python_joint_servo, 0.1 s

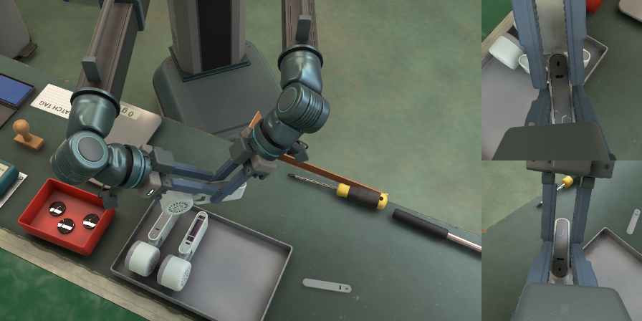R joints 23 180 196 49 -105 -103, 777 -295 910, 5 77 -63, 100 -7 0, 20. L joints -22 184 212 37 -79 -76, 777 -282 874, -4 -62 -78, -100 8 -1, 22. Torso joints 573. Camera 1214 -408 1644, -52 21 -83, 35 94 2
right.servo_j([0.409, 0.180, 0.196, 0.858, -1.831, -1.797])
right.gripper.move(0.020)
left.servo_j([-0.392, 0.184, 0.212, 0.646, -1.370, -1.327])
left.gripper.move(0.022)
torso.move(0.573)

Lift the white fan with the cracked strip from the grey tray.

right.servo_j([0.407, 0.181, 0.196, 0.850, -1.831, -1.796])
left.servo_j([-0.391, 0.184, 0.211, 0.648, -1.370, -1.328])
left.gripper.move(0.000)
